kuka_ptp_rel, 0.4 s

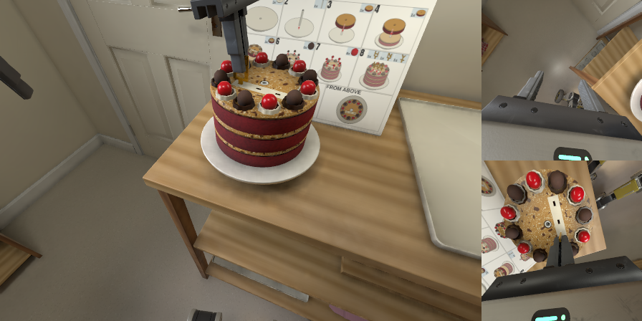R joints 125 -13 -117 48 -45 101 165, 462 49 206, -7 -16 -98, -92 39 0, 2. L joints 125 86 -97 113 -87 104 41, 372 421 183, 25 7 -97, 26 -97 0, 68. Torso joints 344. Base. Camera 118 9 356, 66 8 -74, 11 -99 0

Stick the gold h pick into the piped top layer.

R: PTP_REL {A1 -0.43, A2 0.32, A3 -0.20, A4 1.23, A5 -0.23, A6 -1.10, A7 0.52}
R: GRIP(0.0)
